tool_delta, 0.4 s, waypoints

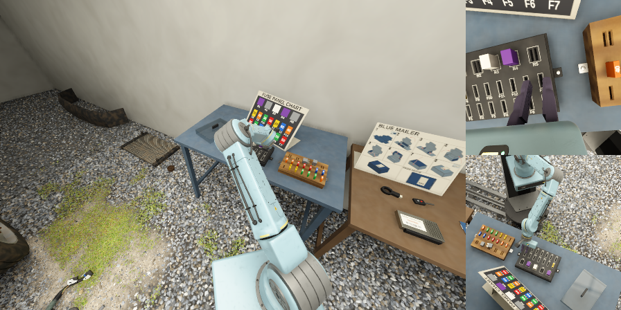R 220 616 731, 28 82 49, 86 0 -50, 19. Base. Head -12 43. Camera 714, 0 68 73, 100 0 0

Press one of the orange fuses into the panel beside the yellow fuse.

R494629509500500500500 B500500500 E501500
